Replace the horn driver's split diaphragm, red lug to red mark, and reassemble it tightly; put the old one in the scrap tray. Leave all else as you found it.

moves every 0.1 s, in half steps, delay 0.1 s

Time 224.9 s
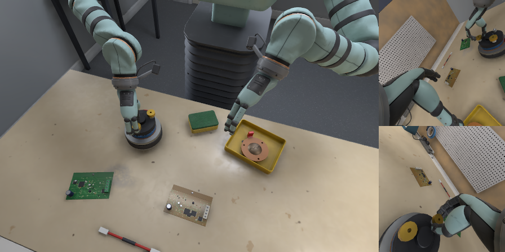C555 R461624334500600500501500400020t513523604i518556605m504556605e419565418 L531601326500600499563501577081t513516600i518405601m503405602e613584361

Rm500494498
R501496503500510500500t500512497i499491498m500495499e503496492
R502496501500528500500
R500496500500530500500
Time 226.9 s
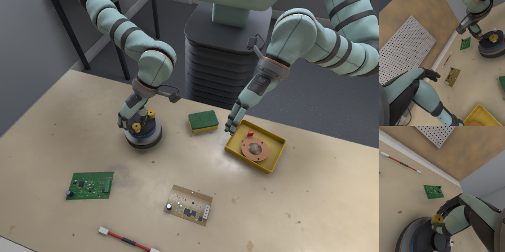C555 R461624333500600500416500445017t513524604i518554605m504554605e434568404 L531602326499600499563501577081t513516600i518405601m503405602e613584361

R501496503498506499500
R501496503498518499500
R499496502500548500500
R499496502500572500500
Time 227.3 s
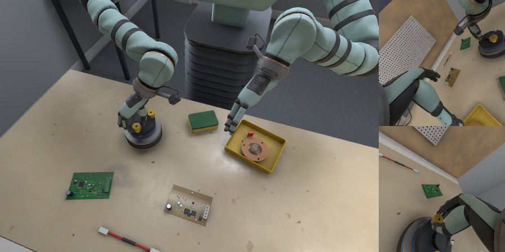C555 R461624333500600500411500455017t513524604i518554605m504554605e435569403 L531601326500600499563501577081t513516600i518405601m503405602e613584361

R501496503499552502500
R501496503499518502500
hold
R499496504500500500500
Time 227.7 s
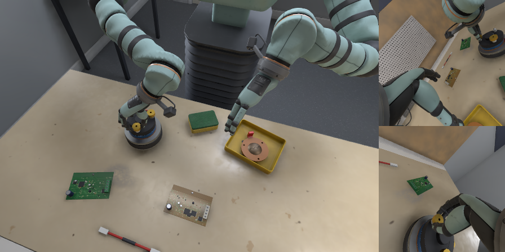C555 R461624333500600500401500484017t512524604i518554605m504555605e442568398 L531601326500600499563501577081t513516600i518405601m503405602e613584361

hold
Rt502514495i500490497m500496498
R499496504500494500500t501505499i500497499m500499500
R499496504501486498500t500499500i500501500m500501500
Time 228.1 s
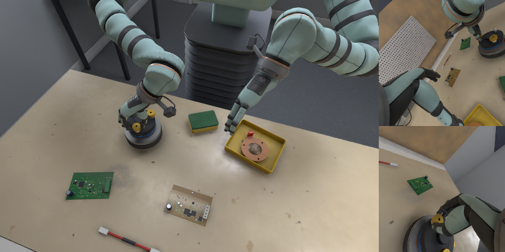C555 R461624333500600500401500483017t513524604i518554605m503555605e442568398 L531601326500600499563501577081t513516600i518405601m503405602e613584361

R501496503501472498500t500499500i499501500
R501496503500454500500t499498500i499501500m500502500
R501498503498426499500t499498500i500502500m500502500
R499498504498404499500t499496500i500503500m500504500
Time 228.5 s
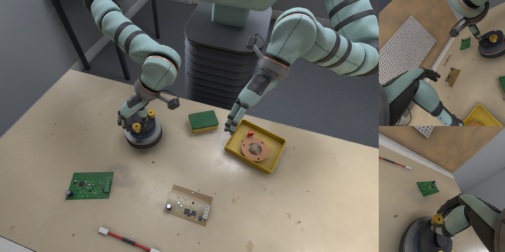C555 R461624333500600500410500456022t513522604i517557605m503557605e438569401 L531601326499600499563501577081t513516600i518405601m503405602e613584361

R499496504500394500500t500497500i500503500m500503500e434490554
R501496503500392500500t500497500i500502500
R501498503499392497500m500501500
R501496503499394497500
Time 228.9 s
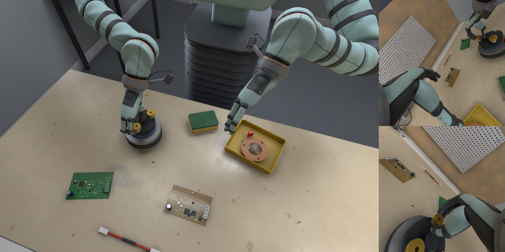C555 R462624334500600501468501405028t512519604i517560605m503560605e424568412 L531601326500600499563501577081t513516600i518405601m503405602e613584361

R498496503499398497500
R498496503499402497500
R499496502498402499500
R498496499498404499500
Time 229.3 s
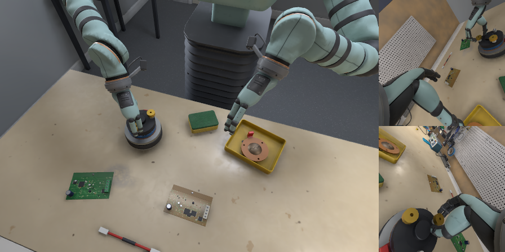C555 R461624334499600501543501410029t512518604i518560605m503560605e418564418 L530601326500600499563501577081t513516600i518405601m503405602e613584361

R500496500499400497500
R502496501501396498500
R503494502498420499500
R505494503498462499500
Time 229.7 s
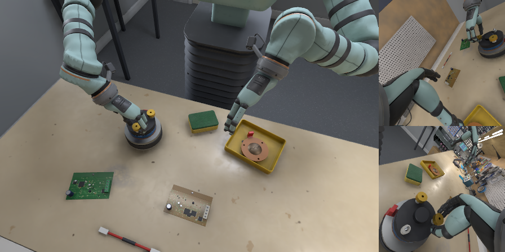C555 R461624334500600500593500462029t512518604i518560605m503560605e425568412 L530601326500600499563501577081t513516600i518405601m503405602e613584361

hold
hold
hold
hold
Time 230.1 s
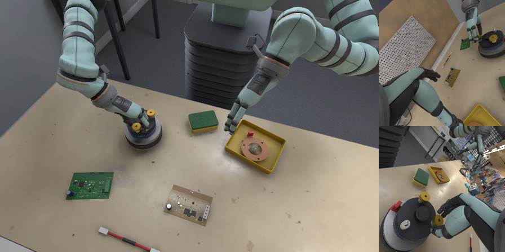C555 R461624334501600500596500471029t512518604i518560605m503560605e428569409 L531601326500600499563501577081t513516600i518405601m503405602e613584361

R500498500
R500498500
hold
hold
Rt500503500i500497500m500497500
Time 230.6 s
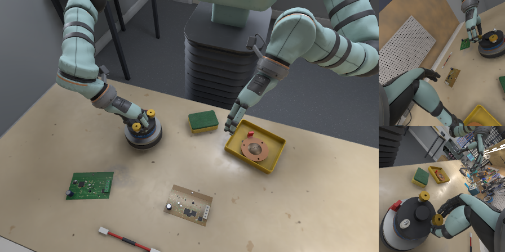C555 R461624334500600500596500471029t512518604i518560605m503560605e428569409 L531601326500600499563501577081t513516600i518405601m503405602e613584361

Rt500505500i500495500m500495500
Ri500495500
Rt500504500i500495500m500495500
Rt500499500i500498500m500498500
Rt501507498i500495498m500498499
Rt501515496i500491497m500496498
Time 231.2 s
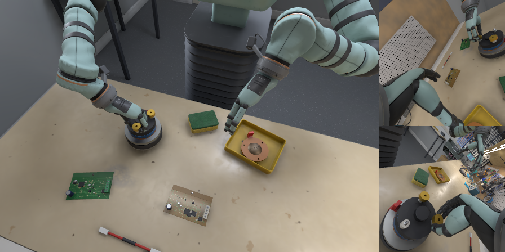C555 R461624334500600500596500471021t513522604i518555605m503555605e428569409 L531601326500600499563501577081t513516600i518405601m503405602e613584361

R499496502t502520494i500488496m500495498
R499496502500506500500
R501496503500522500500t501519494i499487496m501494498
R501496503500532500500
R502496501500522500500m500493498
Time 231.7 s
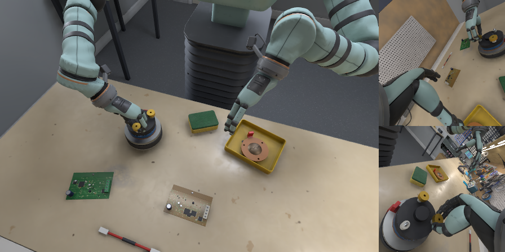C555 R461624334500600500593500464017t513525604i519555605m503554605e427569411 L531601326500600499563501577081t513516600i518405601m503405602e613584361

Rt503518494
R502496501498502499500
hold
R501496503500500500500
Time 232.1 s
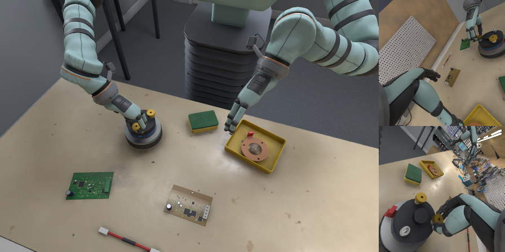C555 R461624334501600500589500455017t512524604i518554605m503554605e425569412 L531601326500600499563501577081t513516600i518405601m503405602e613584361

hold
R502496501500510500500
R500498500501550503500
R500498500501580503500e468466526
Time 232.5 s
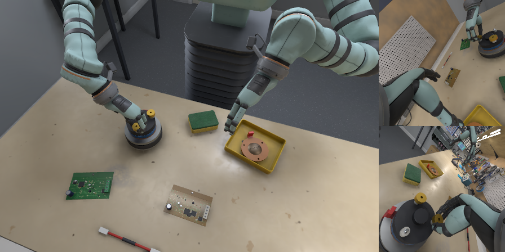C555 R461624334501600500588500452017t512524604i518554605m503553605e424569413 L531601326500600499563501577081t513516600i518405601m503405602e613584361

R501496503498556499500
R501496503499520497500
hold
hold
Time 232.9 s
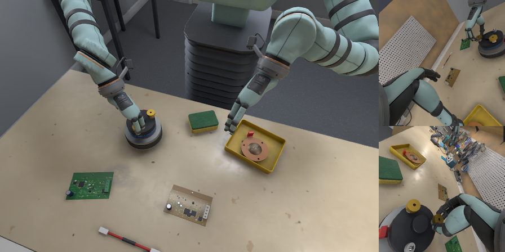C555 R461624334500600500563500422017t512524604i518554605m503553605e420564417 L531601326500600499563501577081t513516600i518405601m503405602e613584361

R500498500501540503500
R502498501501578503500e494482501
R501496503498564499500
R500496500498528499500
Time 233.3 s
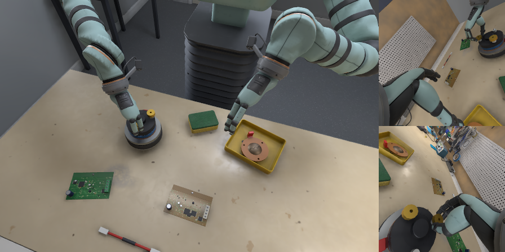C555 R461624334499600501538501408017t512524604i518554605m503553605e419561417 L531601326500600499563501577081t513516600i518405601m503405602e613584361

hold
R499496502500502500500
hold
hold
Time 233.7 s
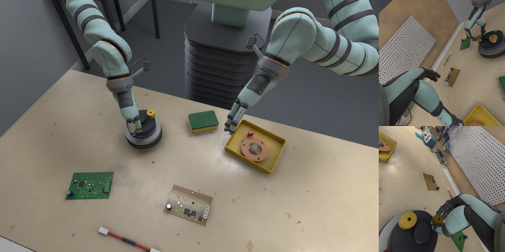C555 R461624334500600500526500403017t512524604i518554605m503553605e418562418 L531601326500600499563501577081t513516600i518405601m503405602e613584361

R501498503500542500500
R500498500500582500500
R500496500497564501500
R500496500497526501500
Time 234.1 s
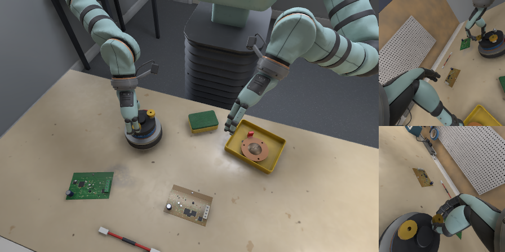C555 R461624333500600501496501400017t512524604i518554605m503553605e420563416 L531601326500600499563501577081t513516600i518405601m503405602e613584361

hold
hold
R499496502502546501500
R499496502500586500500t504520494m501495498
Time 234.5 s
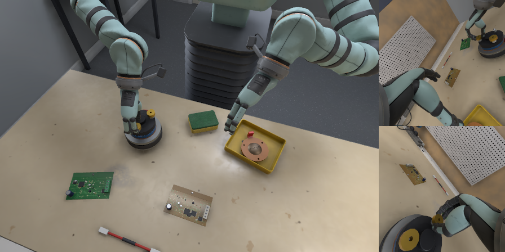C555 R461624333500600499485499401017t511524604i518553605m503553605e421564415 L531601326500600499563501577081t513516600i518405601m503405602e613584361

R500496500498564499500
hold
hold
Rt506520493
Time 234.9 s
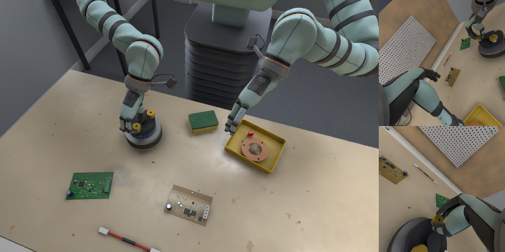C555 R461624333500600500446500416017t510524604i518553605m503554605e426566410 L531601326500600499563501577081t513516600i518405601m503405602e613584361

R499496502500508500500
R499496502502548501500
R499496502502580501500
R499496502500558500500
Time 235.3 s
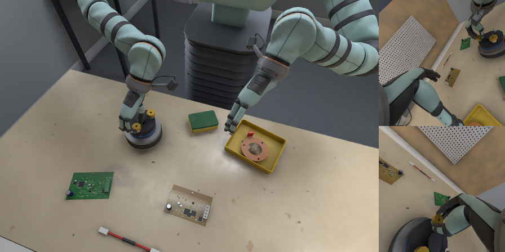C555 R461624333500600500434500425017t511524604i518553605m503554605e429567408 L531601326500600499563501577081t513516600i518405601m503405602e613584361

R499496502500522500500
Rt507520493
hold
R498496503499508502500
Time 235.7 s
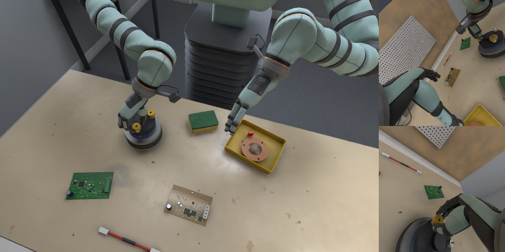C555 R461624333500600500417500445017t511524604i518553605m503554605e434568404 L531601326500600499563501577081t513516600i518405601m503405602e613584361

R498496503500546500500e532492474
R498498503500580500500
R499496502499560502500
R501496503499522502500
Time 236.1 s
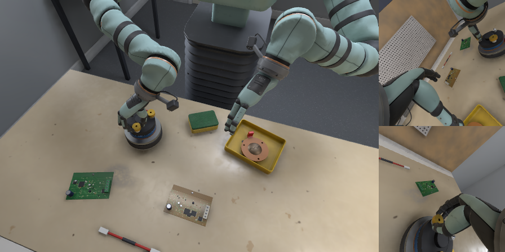C555 R461624333500600500404500474017t512524604i519553605m503554605e440567399 L531601326500600499563501577081t513516600i518405601m503405602e613584361

hold
R497496505t508519493i498488496m501492497
Rt506515495i498491497m500494497
R498496503500496500500t502505499i499497499m500498499
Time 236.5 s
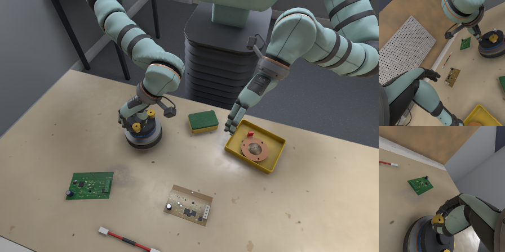C555 R461624333500600500401500483017t511524604i519553605m504554605e442566397 L531601326500600499563501577081t513516600i518405601m503405602e613584361

R499496504500490500500t499500500i501500500m500501500
R499496504498474499500t500499500i501501500m500502501
R499496504501454498500t500499500i500502500m500503500
R501498503500428500500t500498500i500503500m500503500
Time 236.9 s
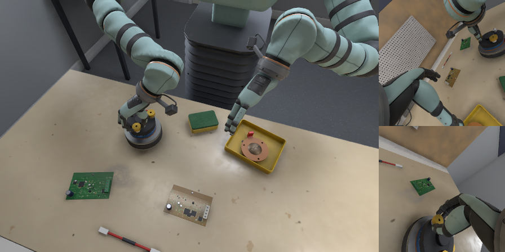C555 R461624333500600500404500473020t511522604i519554605m503555605e440567399 L531601326499600499563501577081t513516600i518405601m503405602e613584361

R501498503498406499500t500496500i500505500m500505500
R501496503500394500500t500495500i500505500e433492556
R499496504500390500500t501497500i499503500
R499498504501390498500t501499500
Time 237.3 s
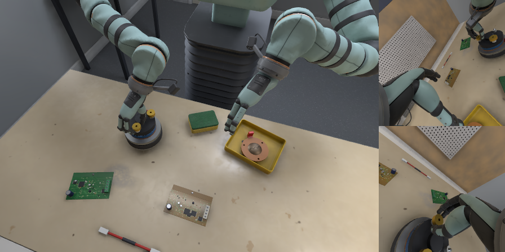C555 R461624333499600500440500420028t512519604i519559605m503560605e428567409 L531601326500600499563501577081t513516600i518405601m503405602e613584361

R501496503499392497500
R501496503499396497500
R501496503499400497500
R497496501498402499500
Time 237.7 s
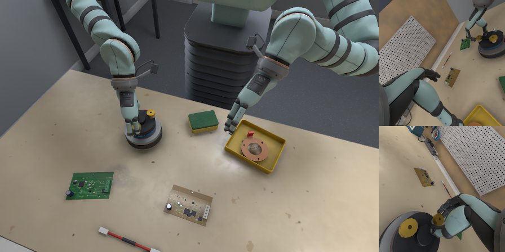C555 R461624334499600501517501401030t512518604i518560605m503561606e419563417 L530601326500600499563501577081t513516600i518405601m503405602e613584361

R498494499498404499500
R500494500499400497500
R502496501499394497500
R505496503498420499500
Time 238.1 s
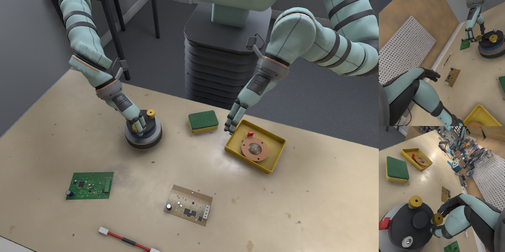C555 R460624334499600501579501438030t512518604i518560605m503561606e422566415 L530601326500600499563501577081t513516600i518405601m503405602e613584361

R505496503498464499500
R502494504500490500500
R501496503
hold
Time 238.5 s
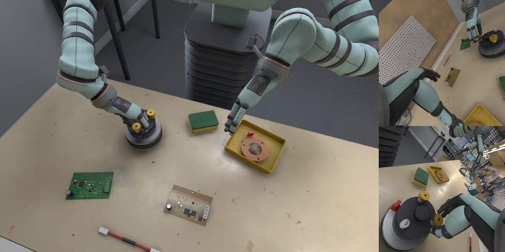C555 R461624334501600500596499471030t512518604i518560605m503561606e428569409 L531601326500600499563501577081t513516600i518405601m503405602e613584361

Rt500501500m500499500
Rt500505500i500495500m500494500
hold
Rt500505500i500495500m500494500
